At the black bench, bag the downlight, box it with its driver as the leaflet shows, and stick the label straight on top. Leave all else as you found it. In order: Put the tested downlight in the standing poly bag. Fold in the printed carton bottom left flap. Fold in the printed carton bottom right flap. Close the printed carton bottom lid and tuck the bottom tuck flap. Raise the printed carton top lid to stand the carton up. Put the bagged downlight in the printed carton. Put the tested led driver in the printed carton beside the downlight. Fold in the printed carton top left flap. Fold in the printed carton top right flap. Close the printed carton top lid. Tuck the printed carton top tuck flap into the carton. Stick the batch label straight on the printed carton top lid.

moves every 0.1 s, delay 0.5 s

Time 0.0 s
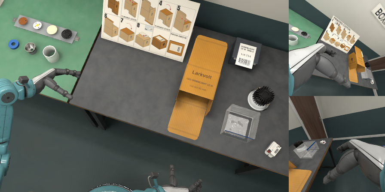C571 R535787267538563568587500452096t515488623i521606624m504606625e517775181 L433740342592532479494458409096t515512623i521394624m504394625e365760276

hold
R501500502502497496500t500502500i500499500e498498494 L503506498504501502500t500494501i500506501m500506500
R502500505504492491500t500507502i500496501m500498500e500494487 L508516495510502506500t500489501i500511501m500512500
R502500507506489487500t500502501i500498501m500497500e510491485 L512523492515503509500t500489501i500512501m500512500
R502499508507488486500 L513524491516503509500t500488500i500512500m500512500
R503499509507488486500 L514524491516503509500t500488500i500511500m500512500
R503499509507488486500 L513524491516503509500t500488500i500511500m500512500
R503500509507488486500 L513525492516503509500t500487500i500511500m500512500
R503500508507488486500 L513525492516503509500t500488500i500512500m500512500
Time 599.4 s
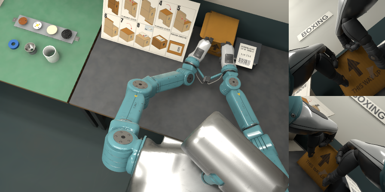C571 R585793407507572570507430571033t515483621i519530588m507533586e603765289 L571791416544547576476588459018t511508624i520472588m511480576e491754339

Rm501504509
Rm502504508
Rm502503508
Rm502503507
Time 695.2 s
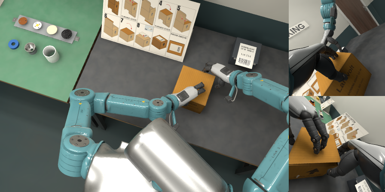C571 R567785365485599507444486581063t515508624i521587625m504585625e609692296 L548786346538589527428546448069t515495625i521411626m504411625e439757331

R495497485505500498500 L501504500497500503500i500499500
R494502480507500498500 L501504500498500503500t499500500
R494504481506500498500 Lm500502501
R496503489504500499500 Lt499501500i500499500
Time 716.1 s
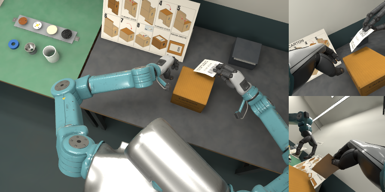C571 R565760363430539560471408527000t516541623i521550625m505551625e624739268 L526774368539592498465513407026t515474625i521432625m504432625e427747335

R492496497501493500500
R495498498500496500500
R498499499500498500500
hold
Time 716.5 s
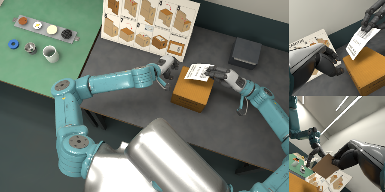C571 R557757359417538541466408518000t516541623i521550625m505551625e621736275 L526774368539592498465513407026t515474625i521432625m504432625e427747335

hold
R499500500
hold
R500501500
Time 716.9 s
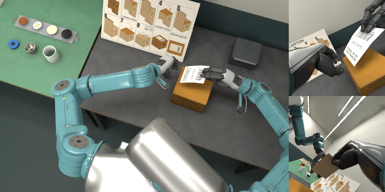C571 R554756357414538534465407514000t516541623i521550625m505551625e620735278 L526774368539592498464513407026t515474625i521432625m504432625e427747335

R500509499499501500500
R500517498498502501500
R500520498
R500519499
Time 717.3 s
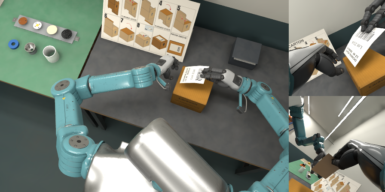C571 R553755357413537533465407513000t516541623i521550625m505551625e620735278 L526774368539592498464513407026t515474625i521432625m504432625e427747335

R500520500499500499500
R500521500499500498500 L501501500
R502519499499500496500 L508502496
R506516498498501496500 L516504493
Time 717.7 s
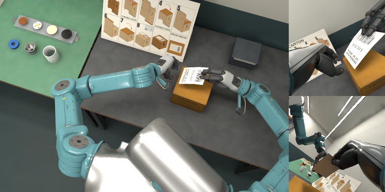C571 R553760357414537534466407516000t516541623i521550625m505551625e619738277 L526774368539592498464513407026t515474625i521432625m504432625e427747335

R509514497498501496500 L521505492
R508514497498500495500 L521506492
R506514497498500495500 L519507492
R505513498498500495500i497479489m500490494 L518509492
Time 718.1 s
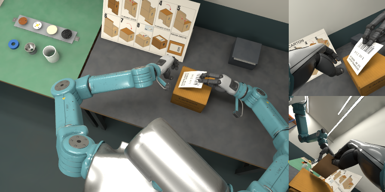C571 R553769356414539534464408516000t516541623i521550625m505551625e616741278 L526774368539592498465513407026t515474625i521432625m504432625e428748335

R504513498 L514511494
R503511499500500498500 L510512496
L505509498
R500502500500500499500
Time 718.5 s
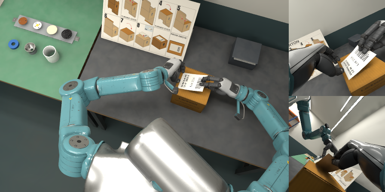C571 R557775355417546533459411519000t516541623i521550625m505551625e617741277 L535776365539592498464513407026t515474625i521432625m504432625e436751335

hold
hold
Rt503518493i498485493m501493496 L501504500
Rt501506498i499495498m501497499 L502507500
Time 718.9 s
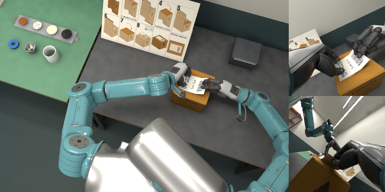C571 R558780355419549533455413520000t515540623i521549625m503550625e616742278 L540781363539592498464513407026t515474625i521432625m504432625e440754334

Rt500499500i500501500m500501500 L501506500
Rt500499500m500501500 L501504500
Rt500498500i500502500m500502500 L501499500
Rt500498500i500502500m500503500 L503495499
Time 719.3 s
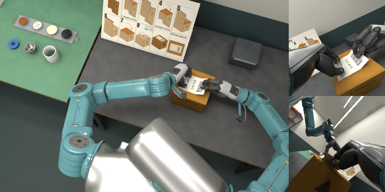C571 R558780355420550532454413520000t515540623i521549625m503550625e616742278 L540781363539592498465513407026t515474625i521432625m504432625e440754334

R501499501t500494500i500508500m500507500 L509493497
R501497501t500486500i500515501m500512500 L515494494e514497504
R500497501t500478500i500518500m500512499 L518500493
R499497500t501478500m501513500 L517505494
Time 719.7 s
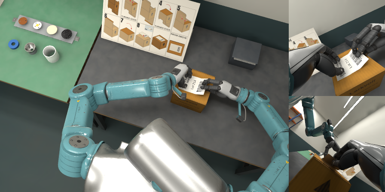C571 R558780354420550533454413520000t515539623i521551626m503552625e616742278 L541782363539592498464513407026t515473624i521432625m504432625e441754334

R498497500t501483499 L510508496
R499498500t501486500 L504508498
R499499500i500501500 L501507499
R499500500 L501508500
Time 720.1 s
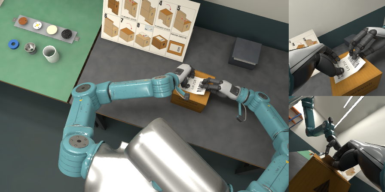C571 R558780355420550533454413520015t515530624i521561626m503560625e616742278 L545780361539592498464513407026t515474624i521432625m504432625e446754335

R500501500t501493501
R500500500t501495501
R499499500t501497501
R499499500t501499501 Lt499502500
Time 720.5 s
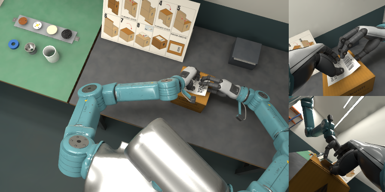C571 R558778355420550533455413520039t515517623i521571625m504570625e616741278 L549782360539592498465513407026t515473624i521432625m504432625e448755334

R503500499t501501501
R509500497t501503501
R514499495t502504501 Lt499502501
R517498494t501505500 Lt497503501
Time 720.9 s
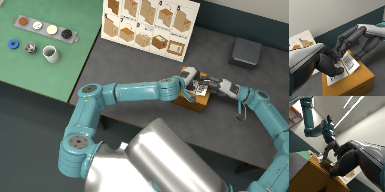C571 R557777355420550533454413520043t515513624i521571625m504571625e617740277 L549783359539592498464513407025t516472624i521432625m504432625e449755334

R519498493t500507500
R522498493t499506499
R526495491e509491494 Lt497504501
R528492490
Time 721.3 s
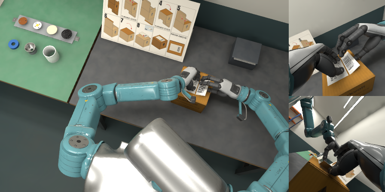C571 R559777354420550532454413520042t515514625i521571625m504571625e618740276 L549783359540592497464513407025t517473624i521432625m504432625e449755334

R530488489t500501500 Lt496504501
R531486488
R531482489
R528480490 Lt496505501
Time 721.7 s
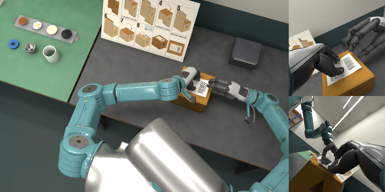C571 R568776351420550533454413520035t515521625i521571625m504571625e622737273 L549783359540592498464513407025t516472624i521432625m504432625e449755334

R521483493
R513487496 Lt496505501
R507494498
Lt495505501
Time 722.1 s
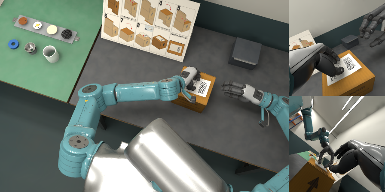C571 R581770346420550533454413520034t515522624i521571625m504571625e627733268 L549782359540592498464513407025t516473624i521432625m504432625e449755334

hold
R500500501 Lt495506501
hold
hold
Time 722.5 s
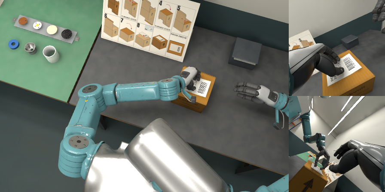C571 R588763343420550533454413520034t515522624i521571625m504571625e629729265 L549782359540592498464513407025t516473624i521432625m504432625e449755334

hold
hold
Lt495506500
hold
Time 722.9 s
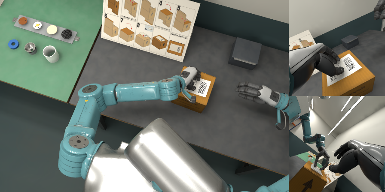C571 R589763343420550533454413520034t515522624i521571625m504571625e629729265 L549782359540592498464513407025t516473625i521432625m504432625e449755334

Lt495507500
hold
hold
L499500499
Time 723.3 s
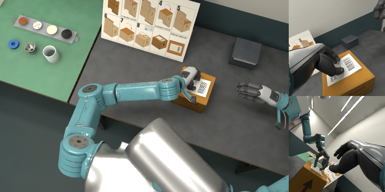C571 R589763343420550533454413520034t515522624i521571625m504571625e629729265 L549782360540592498464513407026t515473625i521432625m504432625e449755334

L500495499
L507493496
L515494493t501499500
L521497491500501500500t503495500
